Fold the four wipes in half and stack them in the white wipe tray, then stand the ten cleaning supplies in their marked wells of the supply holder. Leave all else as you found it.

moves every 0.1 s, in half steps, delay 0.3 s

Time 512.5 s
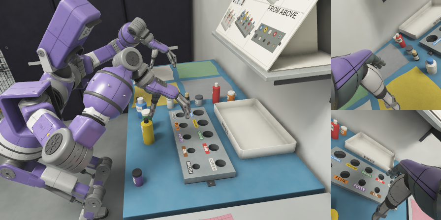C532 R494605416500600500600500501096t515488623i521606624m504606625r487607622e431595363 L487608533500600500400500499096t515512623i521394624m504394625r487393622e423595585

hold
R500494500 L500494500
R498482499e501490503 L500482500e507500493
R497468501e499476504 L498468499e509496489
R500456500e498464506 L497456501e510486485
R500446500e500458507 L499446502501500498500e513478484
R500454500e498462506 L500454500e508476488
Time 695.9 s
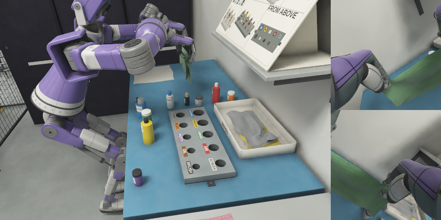C532 R520593508524597502596476512000t517538623i522550625m504546625r487547622e473559431 L515588553524597503404524489000t514462624i517449625m504451624r488453622e462582616

B501459501
B501459501
B501459501
L500500500 B500459500
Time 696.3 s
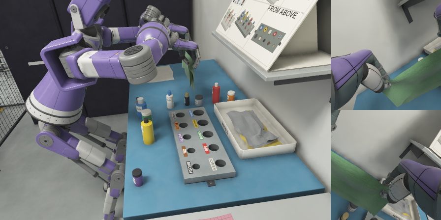C532 R522593490524597502596476512000t517538623i522550625m504546625r487547622e476559413 L517588535524597503404524489000t514462624i517449625m504451624r488453622e464582598

B500460500
B501461500
B501462501
B501462501
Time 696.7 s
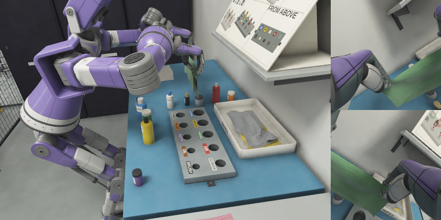C532 R525593473524597502596476512000t517538623i522550625m504546625r487547622e478559396 L519588518524597503404524489000t514462624i517449625m504451624r488453622e466582581

B501463501
B501464500
B501465500
B500467500
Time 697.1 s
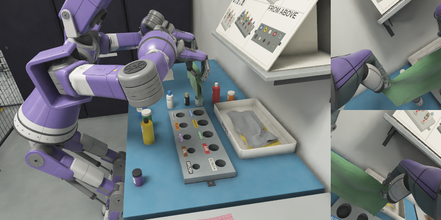C532 R527593457524597503596476512000t517538623i522550625m504546625r487547622e480559380 L521588502524597503404524488000t514462624i517449625m504451624r488453622e468582565

B500469501
R499500502 B501470501
B501471500
B501473500
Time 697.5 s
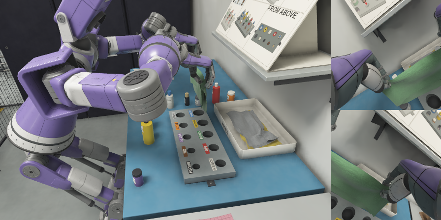C532 R529593444524597503596476512000t517538623i522550625m504546625r487547622e482559365 L523588489524597503404524488000t514462624i517449625m504451624r488453622e470582550

B500474500
B500476500
B500477500
B501479501
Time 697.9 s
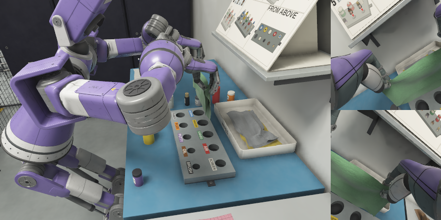C532 R530593431524597503596476512000t517538623i522550625m504546625r487547622e484559353 L525588475524597503404524488000t514462624i517449625m504451624r488453622e472582538

B501481501
B500483500
B500485500
B500487500
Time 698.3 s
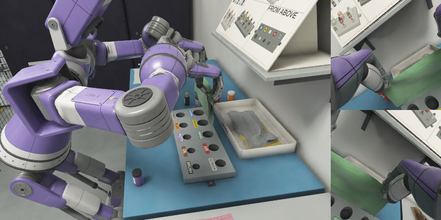C532 R531593422524597503596476512000t517538623i522550625m504546625r487547622e486559343 L526588467524597503404524488000t514462624i517449625m504451624r488453622e473582528

B500489500
B500491500
B500493500
B500495500
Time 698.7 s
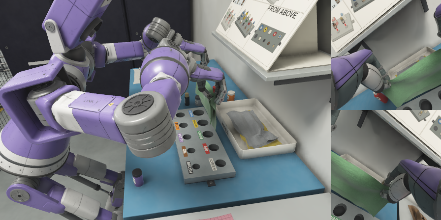C532 R532593415524597503596476512000t517538623i522550625m504546625r487547622e487559337 L527588460524597503404524488000t514462624i517449625m504451624r488453622e474582522

B500497500
hold
hold
hold
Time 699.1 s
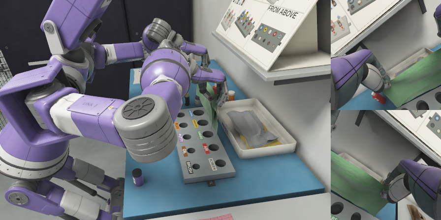C532 R533593413524597503596476512000t517538623i522550625m504546625r487547622e487559333 L527588457524597503404524488000t514462624i517449625m504451624r488453622e474582519

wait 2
R500502500 L500502500
R502504501 L502504501
R503506502499500502500 L505506503499500502500
R504508505501500503500 L507508504
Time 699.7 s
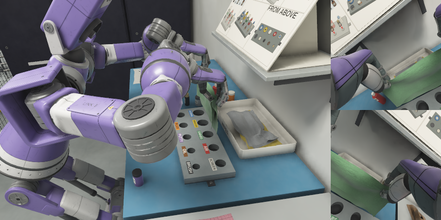C532 R533593413524597503596476512000t517538623i522550625m504546625r487547622e487559333 L527588457524597503404524488000t514462624i517449625m504451624r488453622e474582518

R506514506501502503500 L508512506499502504500
R507516507499502504500 L509516508
R511520509499502504500 L511520509499500504500
R512522511499500504500 L513522509499500504500
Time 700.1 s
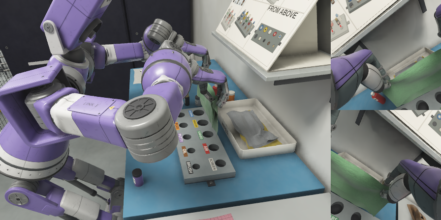C532 R533594413523597502596477512000t517538623i522550625m504546625r487547622e488560334 L528589458523597503404524488000t514462624i517449625m504451624r488453622e474582519

R515526510499500504500 L518526509498502506500
R517530511500502507500 L519530510498502506500
R518532512500502507500 L518532512500500507500
R518532512500500507500 L520532513500500507500
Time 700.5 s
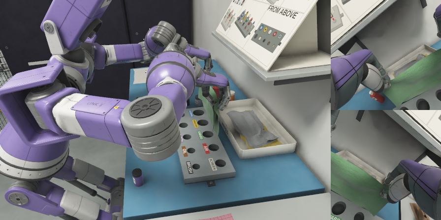C532 R535598415520598502597480511000t517538623i522550625m504546625r487547622e489561336 L530593459520598502403520489000t514462624i517449625m504451624r488453622e473584520

R519536510 L521534512498500506500
R519536510499500504500 L519536510499500504500
R522534510499500504500 L519534510499500504500
R522532510499500504500 L522534510499500504500
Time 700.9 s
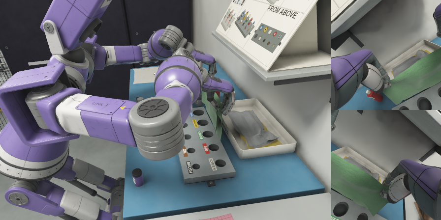C532 R538604417515599501598484510000t517538623i522550625m504546625r487547622e491564339 L533599462515599502402516489000t514462624i517449625m504451624r488453622e471587520

R522530507499500504500 L524532507
R524528504 L526530505501500503500
R527524503 L527526503
R529524503500500500500 L531526504499500502500e504502493
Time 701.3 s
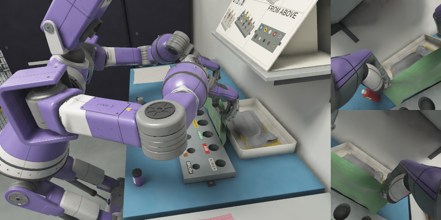C532 R543612419512599501599488511000t517538623i522551625m504546625r487547622e493568343 L538606464511599501401511489000t514462624i517449625m504451624r488453622e470590520

R529522503 L534524503
R528520504501500503500 L534522503
R527520503 L534524503500500500500
R528520502 L534524503
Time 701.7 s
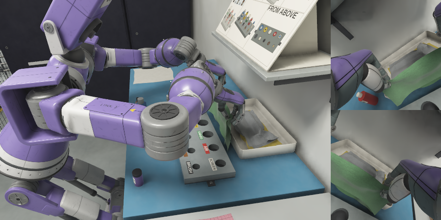C532 R549618420510600501599490511000t517538623i522551625m504546625r487547622e495570345 L544614465509600501401509489000t514462624i517449625m504451624r488453622e471592519

R528520502 L532524502
R527520503 L531524504
R527520503 L531524504
R527520503 L532526502
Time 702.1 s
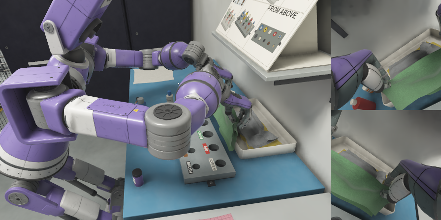C532 R554622421508600501599492511000t517538623i522551625m504546625r487547622e496572348 L551618466509600501401509489000t514462624i517449625m504451624r488453622e473593516

R527520503 L531526504
R528520502 L533524505
R527518503 L531522504
R525518502499500497500 L529520503
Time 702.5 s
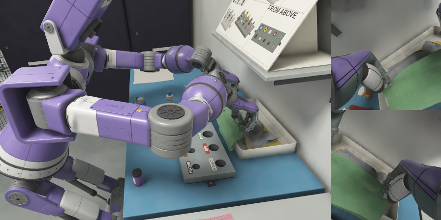C532 R560627422508600501599492511000t517538623i522551625m504546625r487547622e497575351 L558624466509600501401509489000t514462624i517449625m504451624r488453622e474594513

R522516503 L528518502501500498500
R521514502 L525514502
R519510500501500498500 L521512502499500497500
R516510501 L518512502499500497500
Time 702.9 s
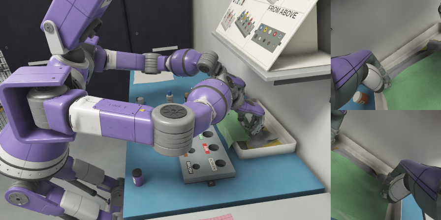C532 R566631422509600501599491511000t517538623i522551625m504546625r487547622e498577355 L565629467508600501401508489000t514462624i517449625m504451624r488453622e476595509

R512508503 L513510502
R511506502499500497500 L511508502
R507502500 L509504501
R504502501
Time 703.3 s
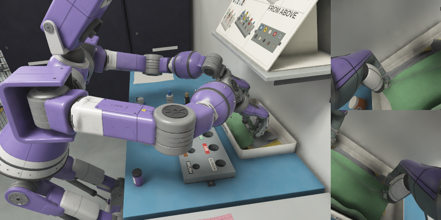C532 R570633423509600501599491511000t517538623i522551625m504546625r487547622e498578357 L569631468510600501401510489000t514462624i517449625m504451624r488453622e478596506

hold
hold
hold
R503500499 L504504501
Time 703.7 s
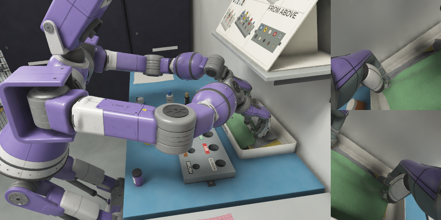C532 R572634423511599501599489511000t517538623i522551625m504546625r487547622e498579359 L572633468510599501401510489000t514462624i517449625m504451624r488453622e478596504

R507502500 L506506502
R513506502502500501500 L512508501
R516508501 L516510501501500498500
R519508500 L521512502e510492485
R522508500 L522512503
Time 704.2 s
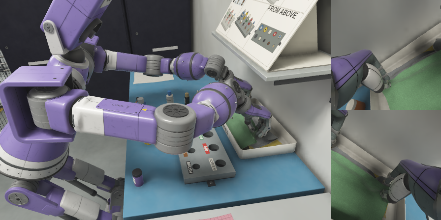C532 R573634423511599501599489511000t517538623i522551625m504546625r487547622e499579359 L572633468510599501401510489000t514462624i517449625m504451624r488453622e478596504

R521510502 L522512503
R521510502 L521514502
R521510502499500497500 L519512503499500497500
R519510503 L518512502
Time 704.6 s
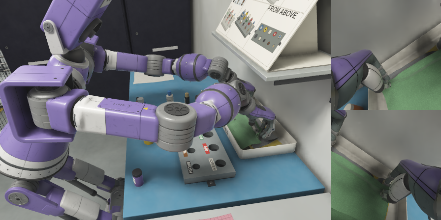C532 R576636423510599501599490511000t517538623i522551625m504546625r487547622e499580362 L576635468511599502401511489000t514462624i517449625m504451624r488453622e480595501

R513508502 L515510503
R510504499501502498500 L510506499501500498500
R504502501 L504502501
R502500501501500498500
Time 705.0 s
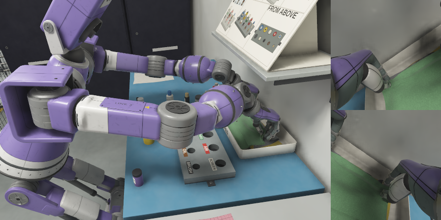C532 R581638424511599501599489511000t517538623i522551625m504546625r487547622e500581366 L581638469511599501401512489000t514462624i517449625m504451624r488453622e482594497

hold
L500500500
hold
hold
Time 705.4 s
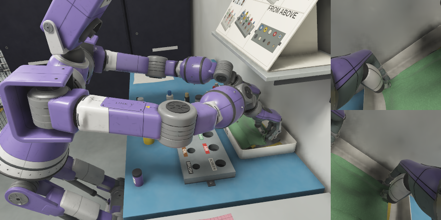C532 R582639424512599502599488510000t517538623i522551625m504546625r487547622e500582367 L582639469512599502401512489000t514462624i517449625m504451624r488453622e482594495

R503502499 L503500499
R507504500499500497500 L503502499499500497500
R509504501 L506502499501500496500
R511504502499500497500 L506502499501500496500
R511502502501500496500 L506502499
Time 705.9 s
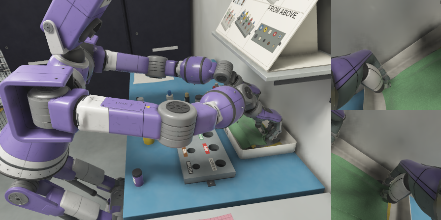C532 R583639424512599502599488510000t517538623i522551625m504546625r487547622e500582367 L582639469512599502401512489000t514462624i517449625m504451624r488453622e482594495

R509502501 L504502501499500497500
R504502501499500497500
hold
R500500500
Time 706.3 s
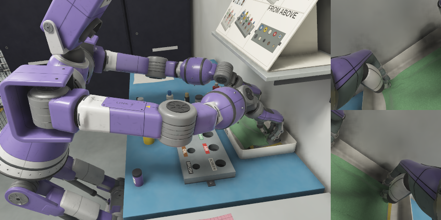C532 R585640424515599502598485510000t517538623i522551625m504546625r487547622e500582369 L583640469515599502402515489000t514462624i517449625m504451624r488453622e482595495

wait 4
Rt500514494i498491496m500496497r500502500 Lt504481493i503513495m500503498r500499500
Rt499503498i499502499m500507499r500508500 Lt503492497i503503498m500495500r499492500
Rt498491501i499514501m500515501r500518500 Lt501505500i502490500m500487501r500485500
Rt499486502i500517501m500518501r500520500 Lt500510501i500484501m500485501r500483500
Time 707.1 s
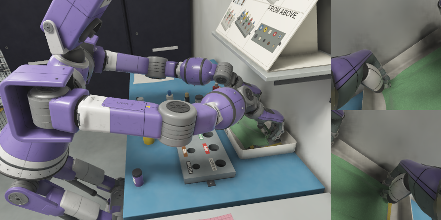C532 R585640424516599501598484511000t517538623i522551625m504546625r487547622e500583369 L584640469516599502402516489000t514462624i517449625m504451624r488453622e482595495

Rt499485502i500516500m500514500r500514500 Lt500513502i501485500m500488501r500489500
Rt500492501i500508500m500511500r500507500 Lt500508501i501492500r500494500
Rm500506500 Lt500503500
Li500501500
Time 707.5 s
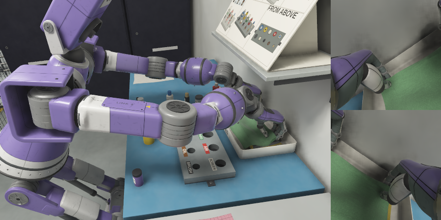C532 R585640424516599501598484511006t515536623i521558625m504555625r487559622e500583369 L584640469516599502402516489003t515462623i520445625m504443625r487443622e482595495

Ri500499500
hold
hold
R497498501 L498498499
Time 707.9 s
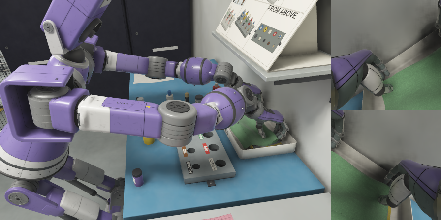C532 R585640424516599501598484511030t515524624i521569626m504569625r487569622e500583369 L584640469516599502402516489024t515472624i521434625m504434625r487434622e482595495

hold
hold
L499500502
hold
hold
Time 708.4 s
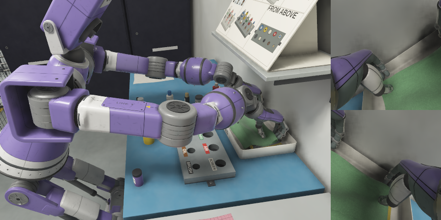C532 R585640424516599501598484511029t515524624i521569626m504569625r487569622e500583369 L583639469516599502402516489023t515472624i521435625m504434625r487434622e482595495

hold
R500496500 L500496500
R500490500 L497492501501500498500
R500484500499500497500 L496486499501500496500
R500482500501500496500 L491484499501500496500
R497480501502500494500 L488482499501500496500
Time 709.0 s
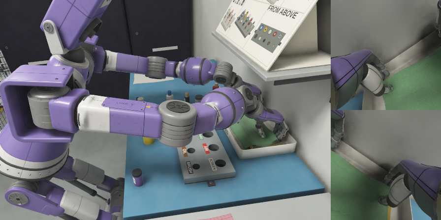C532 R585640424516599501598484511029t515524624i521569626m504569625r487569622e500582369 L583639469516599502402516489023t515472624i521435625m504434625r487434622e482595495

R497482501502500494500 L488482499501500496500
R494484498500500493500 L487484498502500494500
R491486499500500493500 L485488497500500493500
R491490499 L485492497499500494500
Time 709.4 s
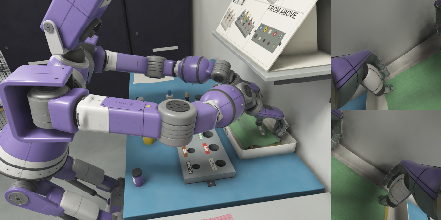C532 R585636424518598502598481510029t515524624i521569626m504569625r487569622e500581367 L582636469519598502402519489023t515472624i521435625m504434625r487434622e481595499

R493494500501500496500 L488494499501500496500
hold
hold
hold
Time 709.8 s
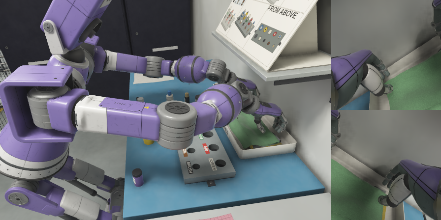C532 R584633424523597502597477510029t515524624i521569626m504569625r487569622e499580364 L579633468523597502403523489023t515472624i521435625m504434625r487434622e478597503

R491498499t500495500i500506500m500506500r500506500 L494496498t500505500i500494500m500495500r500494500
R482492498t500489500i500511500m500511500r500511500 L482492498t500511500i500489500m500489500r500489500
R468484493t500484500i500516500m500516500r500516500 L466486497t500516500i500484500m500484500r500485500e488498528
R452478492501500503500 L453480498499502502500t500515500i500485500m500485500r500485500
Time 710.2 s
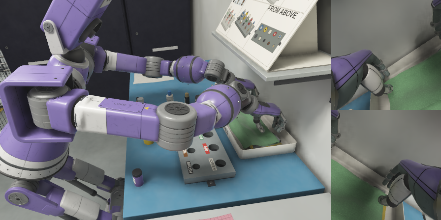C532 R583633424524597502596476510029t515524624i521569626m504569625r487569622e499580363 L578633469524597503404524489023t515472624i521435625m504434625r487434622e478597504

R440472489t500493500 L440472496
R435466490m500502500 L434466495501500503500t500505500
R433464492501498503500 L432464494
R433464492499498504500 L432462494499500504500
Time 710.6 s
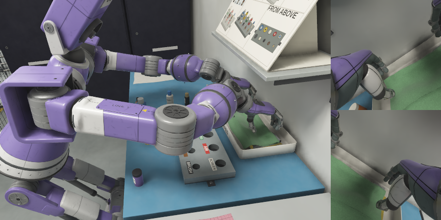C532 R578630423524597502596476510054t515512624i521581626m504582625r487582622e498579357 L573631468524597503404525490048t515484624i521422626m504421626r487422622e475597509

R433462492499500509500e489468469 L434460495499500509500
R435458493498500511500 L436458496498500511500
R437458494498500513500 L440456494498500513500e498474518
R440456494499500516500 L440456494499500516500e503468514
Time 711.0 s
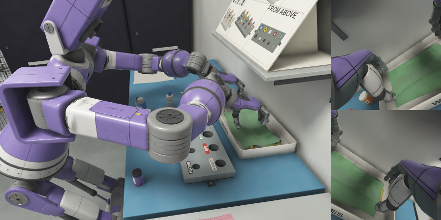C532 R563622421523597503597477511062t515508624i521585626m504586625r487586622e495575348 L558622467523597503403523490062t515492624i521415625m504415625r487414622e471597516

R447456494498500518500 L444456494500500519500e506472506
R455462496498500518500 L454462493498500518500e506478502
R468472498498500513500 L467472495498500513500
R481484500497500508500 L482484498500500507500
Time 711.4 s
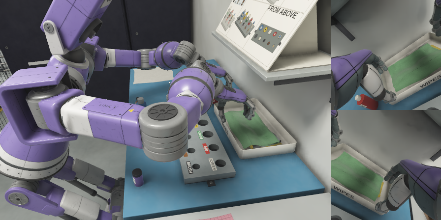C532 R549613419514599502598485511062t515508624i521585626m504586625r487586622e494569343 L544613466515599501402515490062t515492624i521415625m504415625r487414622e469592521

R491494499 L493490500499500504500
R497498501 L498496499
hold
hold
